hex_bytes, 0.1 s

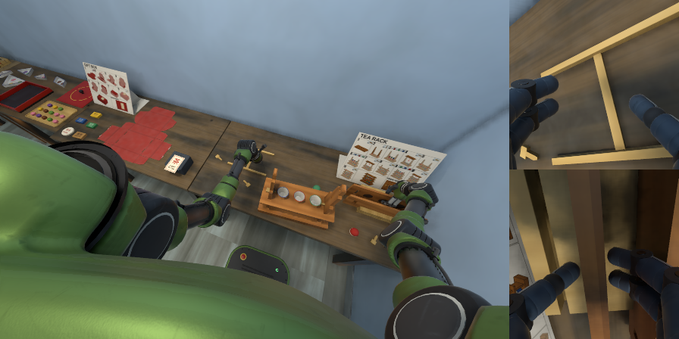R 707 869 330, 0 100 0, -36 0 -93, 25, tips 0 -22 145, 12 20 146, -12 20 147. L -3 854 621, -4 74 67, 64 54 -55, 63, tips 0 41 145, 12 -40 147, -12 -40 147. Base. Camera 1720, 0 86 51, 100 0 0

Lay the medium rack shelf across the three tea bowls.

800800800800800800E088008008008008008008008008008008008008008008007F8800800800800800800800800800800800800
